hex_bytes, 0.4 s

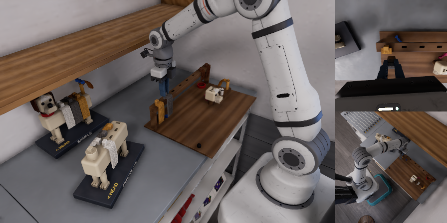R -24 512 822, 1 100 1, 50 -2 86, 16. Base. Camera 699, -1 60 80, 100 2 0

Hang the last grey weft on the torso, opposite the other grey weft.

86434078480A7D9718EDB800800800
